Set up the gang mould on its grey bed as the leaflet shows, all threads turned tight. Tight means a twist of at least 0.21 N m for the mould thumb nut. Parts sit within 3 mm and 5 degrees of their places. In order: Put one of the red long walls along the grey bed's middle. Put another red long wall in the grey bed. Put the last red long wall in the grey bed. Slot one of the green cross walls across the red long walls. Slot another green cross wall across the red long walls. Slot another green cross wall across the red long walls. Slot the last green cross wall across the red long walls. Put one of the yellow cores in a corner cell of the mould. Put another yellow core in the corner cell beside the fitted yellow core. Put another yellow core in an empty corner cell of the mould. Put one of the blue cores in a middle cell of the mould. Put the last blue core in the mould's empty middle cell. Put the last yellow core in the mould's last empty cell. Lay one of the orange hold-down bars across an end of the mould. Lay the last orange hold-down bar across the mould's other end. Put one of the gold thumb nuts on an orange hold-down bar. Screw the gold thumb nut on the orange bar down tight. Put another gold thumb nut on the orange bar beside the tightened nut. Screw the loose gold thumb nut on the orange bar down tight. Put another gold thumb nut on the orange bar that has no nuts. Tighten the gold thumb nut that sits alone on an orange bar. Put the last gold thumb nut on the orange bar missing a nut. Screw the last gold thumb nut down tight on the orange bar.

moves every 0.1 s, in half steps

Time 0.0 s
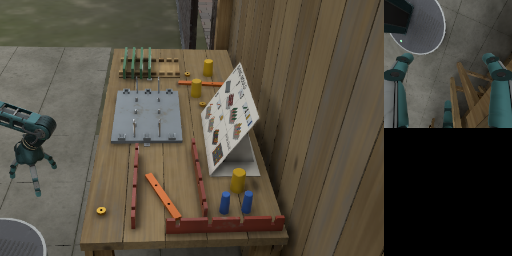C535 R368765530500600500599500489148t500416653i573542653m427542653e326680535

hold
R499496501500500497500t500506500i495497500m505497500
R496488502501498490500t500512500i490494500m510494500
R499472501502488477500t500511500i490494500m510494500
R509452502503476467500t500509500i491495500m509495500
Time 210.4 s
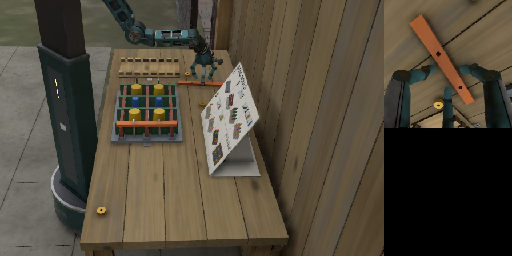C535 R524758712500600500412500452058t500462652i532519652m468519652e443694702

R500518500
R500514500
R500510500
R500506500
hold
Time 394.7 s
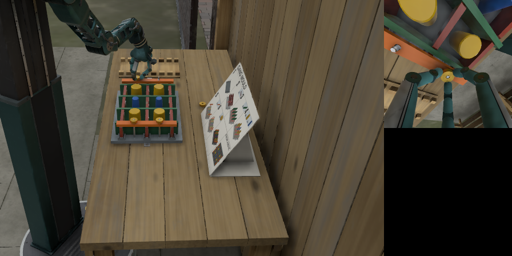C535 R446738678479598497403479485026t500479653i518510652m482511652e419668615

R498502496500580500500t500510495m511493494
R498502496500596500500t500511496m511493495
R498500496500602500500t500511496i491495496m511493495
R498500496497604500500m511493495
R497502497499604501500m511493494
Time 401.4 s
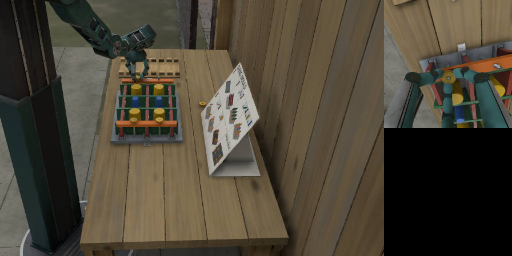C535 R445739678499600500571500430022t500481652i517510652m484509651e426671608

R503500500500614500500i472484481
R503500497500596500500
R497500497500572500500
R496500499500542500500i474486482m530484481
R497498500t500523487i474486482m530484480
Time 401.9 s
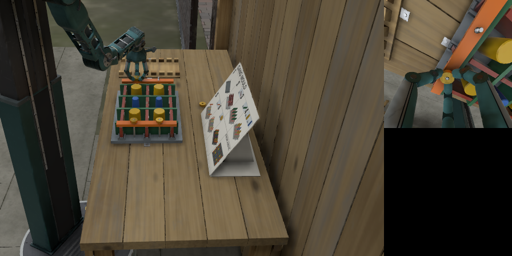C535 R446739677499600500505500400022t500480652i515509651m483510651e419677600

Ri474487483m528485482
R500500503
R500500503500506500500
R500500503500522500500
R500500503499538499500
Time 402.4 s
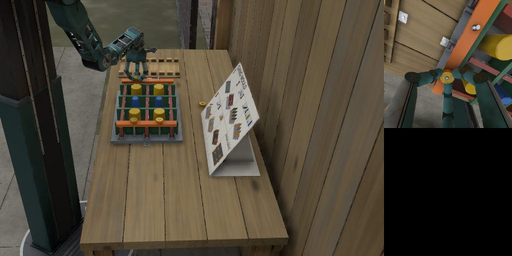C535 R445739677499600500498500400022t500479652i515509651m484509651e418678600

R500500503499538499500
R502500504500530500500
R503500500500518500500
Ri471485482m526486483
R503500497
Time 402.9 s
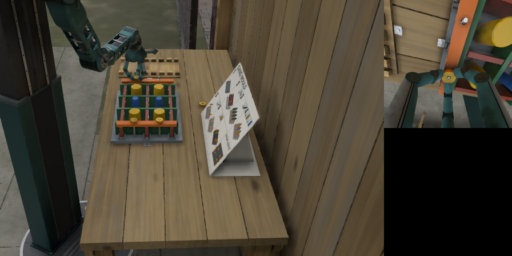C535 R445739678499600500478500402022t500482651i518510652m484509651e417678600

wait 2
Rt500512495i484492493m514493493
Rt500499500i499500500m501500500
Ri501500500m499500500
Rt500499500i501501500m499501500
Rt500499499i501501499m499501499
Rt500498499i502501499m499501499
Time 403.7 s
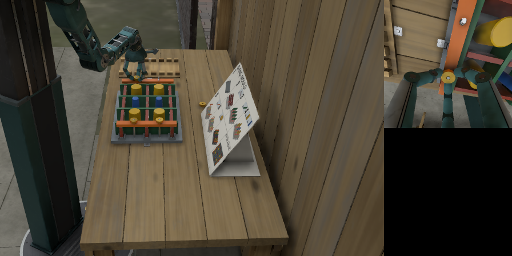C535 R445739678499600500477500403027t500478652i520511652m482511652e417678600

Rt500493500i506503500m493504500
Rt500491501m492505501
Rt500494501
Rm497502501
hold
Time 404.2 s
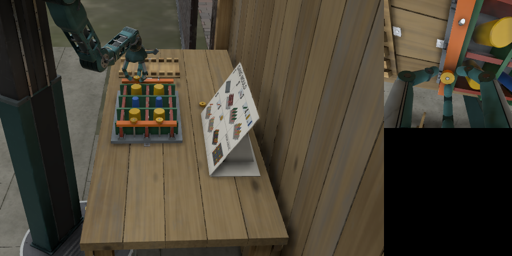C535 R445739678499600500477500403043t500470652i525515652m474515653e417678599

hold
R500492500
R500482500
R511472502503500497500
R533460506510500495500
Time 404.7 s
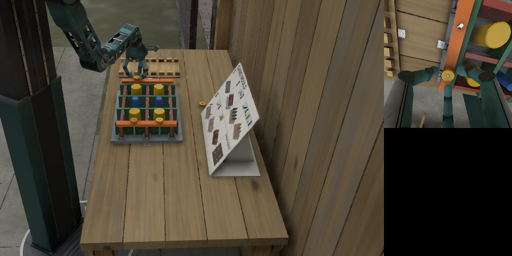C535 R447734678501600502477502403043t500470652i525515652m474515653e417678599

R561450510513502495500
R588446510
R609444508501502499500
R618444501499504499500
R617444493496502499500
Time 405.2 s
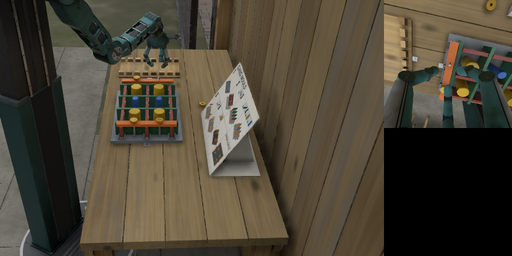C535 R474719680503600506475506403043t500470652i525515652m474515653e429672605

R615442483494500500500
R614438476
R612436469496500502500
R609436461496500502500
R604436454496500502500
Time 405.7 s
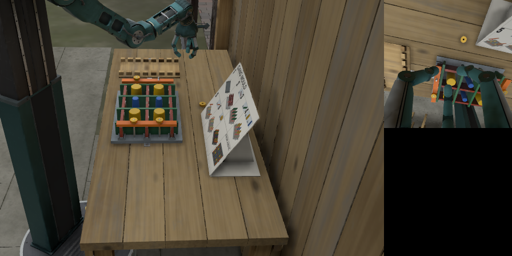C535 R504703672501600502475502403043t500470652i525515652m474515653e449657610

R597440450497498503500
R584446449
R566460454499498501500
R545478465
R527492479
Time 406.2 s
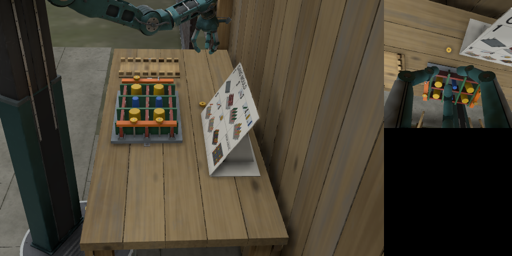C535 R523692660499600500477500403043t500470652i525515652m474515653e464642607

R511498491
hold
R499500501
hold
hold
hold
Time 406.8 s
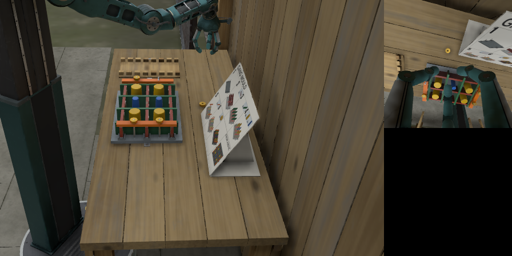C535 R523692660499600500476500403043t500470652i525515652m474515653e465642606

R500504500
R500514500e500512500
R500524500e501526501
R500532500e501536501
R500538500e500540500
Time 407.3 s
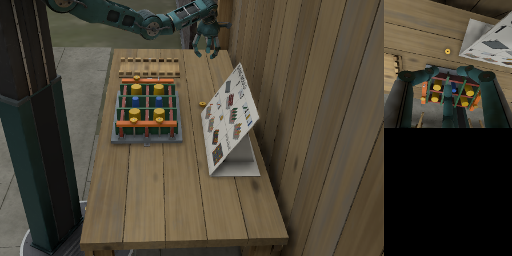C535 R523698660499600500476500403043t500470652i525515652m474515653e465646606

R500548500e500540500
R500548500e500540500
R500544500e500540500
R499542499e500540500
R499538499e500538500
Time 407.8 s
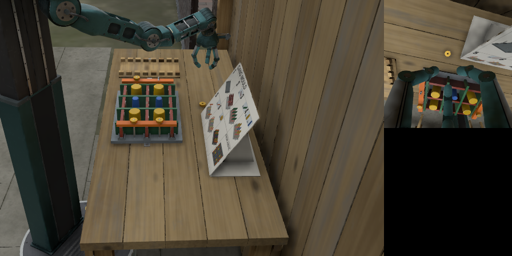C535 R523711660499600500477500403043t500470652i525515652m474515653e465657606

R500536500e501536501
R500536500e501536501
R500534500e501536501
R500534500e500538500
R500536500e500538500
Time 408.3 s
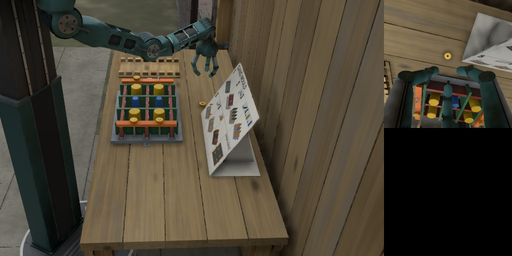C535 R524721660500600500476500403043t500470652i525515652m474515653e465667606

R500538500e500538500
R500540500e500538500
R499540499e500538500
R499534499e500536500
R500532500e501534501
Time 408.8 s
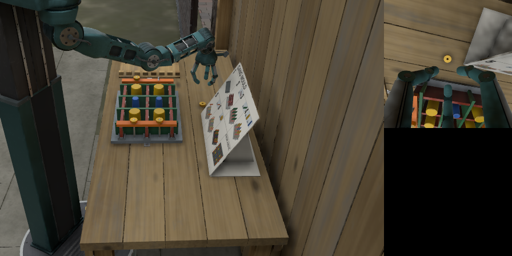C535 R523731660499600500477500403043t500470652i525515652m474515653e465678606

R500534500e501536501
R500536500e501538501
R500538500e500540500
R500540500e500540500
R500540500e500538500
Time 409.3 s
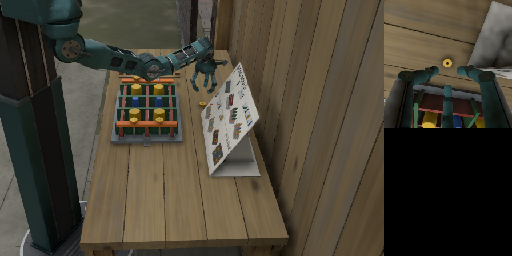C535 R523741660499600500476500403043t500470652i525515652m474515653e465688606

R500538500e500538500
R500538500e500538500
R499536499e500538500
R499532499e500536500
R500524500e501534501
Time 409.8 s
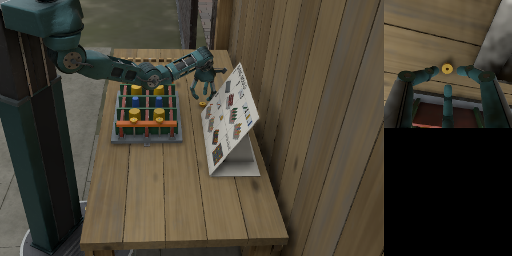C535 R523751660499600500476500403043t500470652i525515652m474515653e465698606

R500514500e501522501
Re501510501
hold
hold
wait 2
R499504501
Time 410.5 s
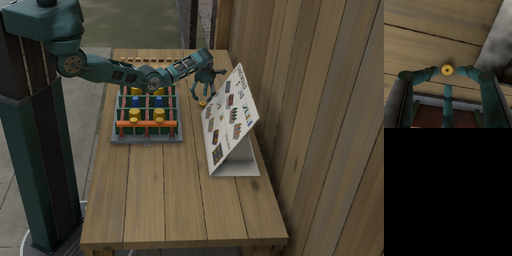C535 R523752660499600500476500403043t500470652i525515652m474515653e465701606

R499510501
R497516500499498499500
R497520500
R499524501500500500500
R500524500
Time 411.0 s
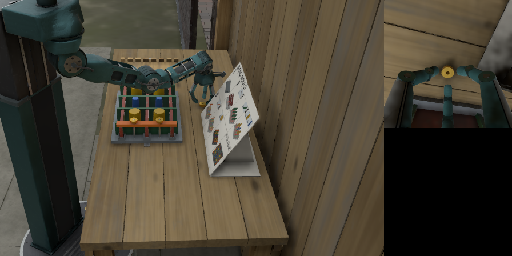C535 R523756660500600500477500403043t500470652i525515652m474515653e464702606

R501520499
R501518499
R500512500
R500508500
hold
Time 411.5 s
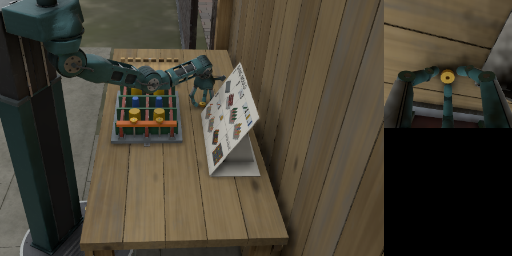C535 R523760660500600500477500403043t500470652i525515652m474515653e464702606

hold
hold
Rt500504500i496498500m505497499
hold
Rt500504500m505497500
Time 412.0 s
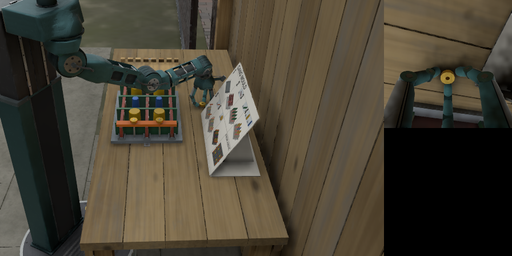C535 R523760660500600500477500403036t500473652i522513652m477513652e464702606

Rt500504500i496498500m504498500
Rt500504500i496498500m504498500
Rt500504500m504498500
Rt500504500i496498500m504498500
Rt500504500i496498500m501499500
Rt500501500i500500501
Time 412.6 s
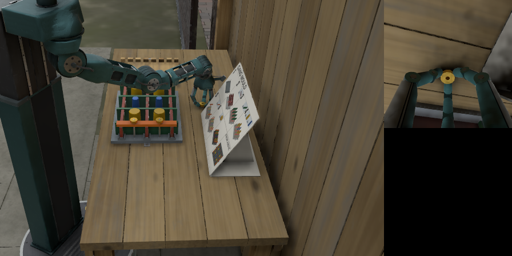C535 R523760660500600500477500403026t500479653i518510653m481511653e464702606

Rt500509496i489494494m512493494
Rt500517491i479488487m523487486
Ri479488487
hold
Ri481489489
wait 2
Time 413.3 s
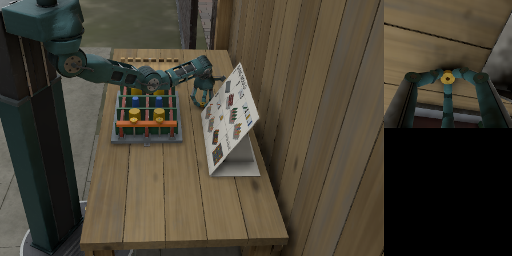C535 R523761660500600500477500403023t500481651i516509651m482510652e464702606

R499496499
R499488499e500490500
R500478500e500474500
R500466500e501462501
R500456500e500458500
